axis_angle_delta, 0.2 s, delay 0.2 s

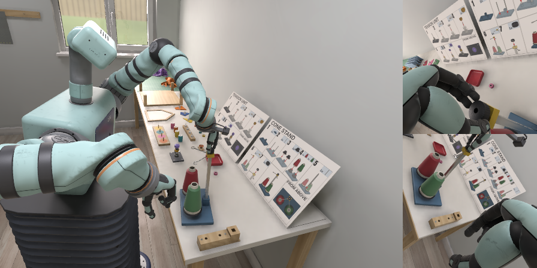R 330 -336 312, 0 0 -100, 69 72 0, 18, tips 13 18 104, 13 61 105, 5 37 62. L 468 -9 281, 0 0 -100, -36 -93 0, 26, tips 12 -20 104, 20 -58 106, 5 -58 105. Base. Camera 377 -724 701, 7 89 -46, 100 -3 8

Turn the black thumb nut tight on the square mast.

right position: 0.0 0.0 0.0; gripper: 1.8; thumb: 0.0 0.1 0.0; index: 0.0 0.0 0.0; middle: 0.0 0.0 0.0
left position: 0.0 0.0 -0.1; rotation: 0.03 0.03 -1.00 4.0; gripper: 0.6; thumb: 0.1 -0.9 -0.2; index: -0.1 0.7 -0.1; middle: 0.0 0.4 -0.1
base: 0.0 0.0 0.0
